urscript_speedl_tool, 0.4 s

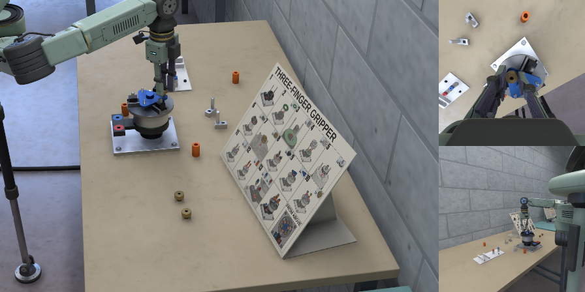R -126 978 1645, 0 100 0, -48 0 -88, 22. Base. Camera 1139, 1 58 81, 100 -3 0

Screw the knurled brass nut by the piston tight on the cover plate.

speedl(in_tool([-0.001, 0.000, 0.000, -0.01, 0.01, 2.16]), a=5)
rq_move(223)
set_base([0.000, 0.000, 0.000])
